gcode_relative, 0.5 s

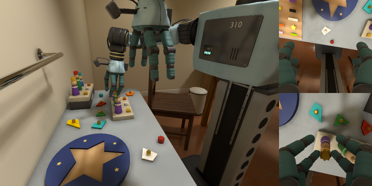R 466 -209 140, 17 2 -98, 10 -99 0, 39, tips 19 -28 131, 19 27 131, -19 19 133, -19 -19 133. L 432 58 296, 0 0 -100, 0 -100 0, 112, tips 19 66 131, 19 -66 131, -19 -66 131, -19 66 131. Base. Camera 580 350 368, -37 -84 -39, -92 39 2

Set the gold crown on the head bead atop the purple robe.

T1 G91 G1 X0.1 Y-0.2 Z-12.5 A0.0 B0.0 C0.0 S38.4
